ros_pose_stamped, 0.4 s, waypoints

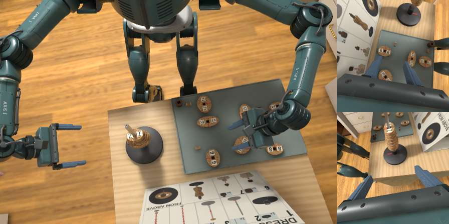R 563 -209 185, -21 67 -71, 96 30 0, 110. L 521 293 162, 10 -54 -84, -98 -18 0, 56. Base. Camera 694 152 900, -33 -10 -94, -4 100 -9
right_pose: {position: {x: 0.5633, y: -0.2089, z: 0.1847}, orientation: {x: -0.549, y: -0.744, z: -0.224, w: 0.308}}
right_gripper: {position: 0.1100}
left_pose: {position: {x: 0.5214, y: 0.2927, z: 0.1616}, orientation: {x: 0.737, y: -0.613, z: 0.220, w: 0.183}}
left_gripper: {position: 0.0558}
base: {forward: 0.0000, left: 0.0000, turn_left: 0.000}

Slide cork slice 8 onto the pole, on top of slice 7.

right_pose: {position: {x: 0.5634, y: -0.2089, z: 0.1849}, orientation: {x: -0.549, y: -0.744, z: -0.224, w: 0.308}}
left_pose: {position: {x: 0.5254, y: 0.4290, z: 0.1022}, orientation: {x: 0.723, y: -0.629, z: 0.215, w: 0.187}}
base: {forward: 0.0000, left: 0.0001, turn_left: 0.001}
